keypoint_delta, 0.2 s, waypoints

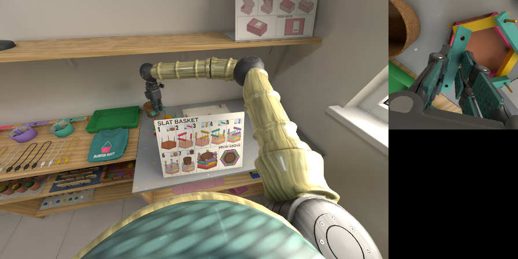R -236 519 671, 0 100 0, 65 0 -76, 17. Base. Head -20 47. Camera 657, 0 73 68, 100 0 0

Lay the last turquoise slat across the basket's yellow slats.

R500538500512499487490500513 B500500500
